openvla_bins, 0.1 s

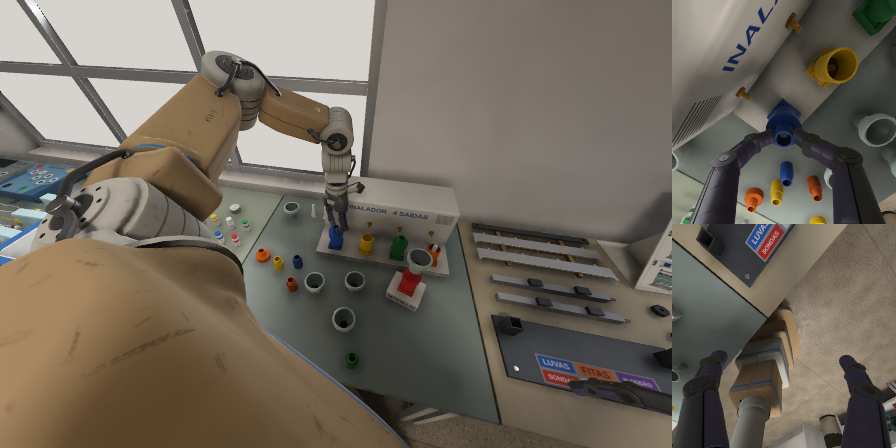R 369 270 259, -9 73 68, 45 64 -62, 126, tips 0 -74 146, 0 74 147. L 1 10 696, 0 70 72, 49 62 -61, 15, tips 0 16 144, 0 -15 145. Base. Head 48 45. Camera 611, 0 -70 -72

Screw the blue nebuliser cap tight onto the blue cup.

128 128 128 128 128 128 255 128 128 128 128 128 128 128 128 128 128 131 131 2 128 138 132 128 114 136 128 128 128 128 128
